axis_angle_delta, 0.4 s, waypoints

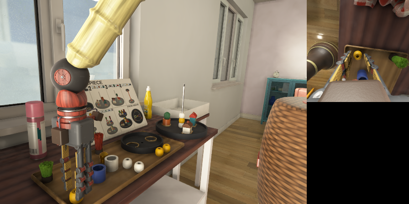R 587 351 53, 0 0 -100, 99 12 0, 43. Base. Camera 198 611 361, 53 -83 -19, -84 -54 4

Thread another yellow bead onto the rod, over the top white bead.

position: -0.1 0.0 -1.9
